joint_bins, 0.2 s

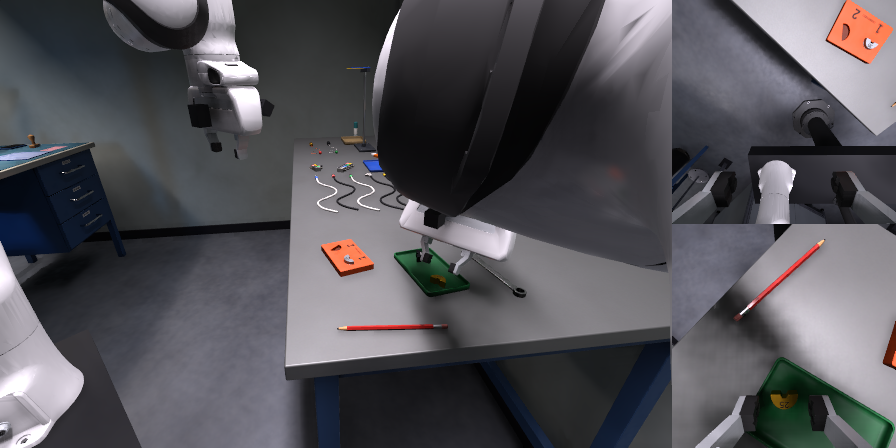R joints 19 53 9 61 6 94 26, 649 -36 56, -50 0 -86, 0 100 0, 41. L joints 3 -28 2 143 1 65 4, 456 324 245, 0 0 -100, 0 -100 0, 80. Camera 167 -243 366, 65 63 -43, 69 -72 -2

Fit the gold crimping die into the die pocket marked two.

128 129 128 129 128 126 128 131 128 128 128 128 128 128 128 255
